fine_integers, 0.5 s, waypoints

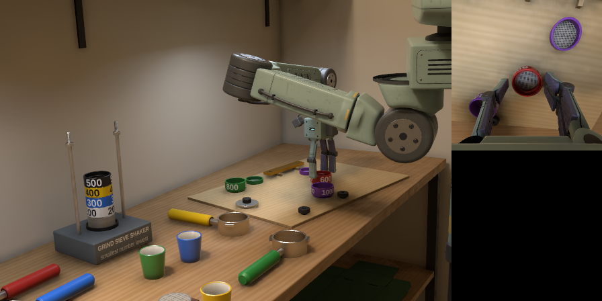R 435 -424 47, 0 1 -100, -44 -90 -1, 68. Base. Camera 278 1260 509, 24 -94 -23, -97 -23 -5
43509,-42383,4741,-30529,7087,-27,6824,0,0,0

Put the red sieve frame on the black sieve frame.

43509,-42383,3941,-30515,7189,-39,4926,-54,-38,-3
